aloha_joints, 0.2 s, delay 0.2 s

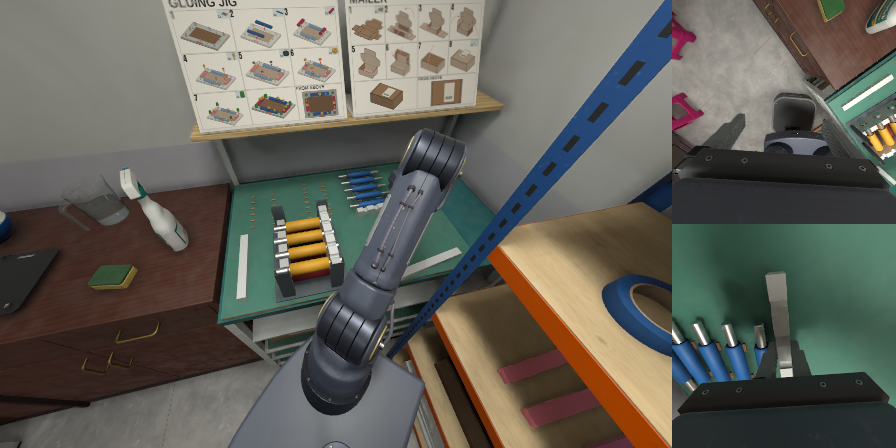R joints 93 26 15 73 2 63 48, 163 -705 45, 20 5 -98, -74 66 -12, 18. L joints -27 25 0 49 -19 114 20, 458 145 392, 0 0 -100, 0 -100 0, 110. Torso joints 477. Base. Head -58 49. Camera 13 -68 638, 35 -56 -75, -85 -53 0
[-0.472, 0.444, -0.007, 0.847, -0.339, 1.992, 0.349, 1.00, 1.619, 0.462, 0.264, 1.270, 0.041, 1.096, 0.835, 0.17, 0.477, 0.000, 0.000, 0.000, -1.011, 0.854]

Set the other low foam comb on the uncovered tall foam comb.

[-0.472, 0.443, -0.007, 0.848, -0.338, 1.991, 0.349, 1.00, 1.619, 0.442, 0.263, 1.259, 0.046, 1.126, 0.837, 0.13, 0.477, 0.000, 0.000, 0.000, -1.008, 0.852]
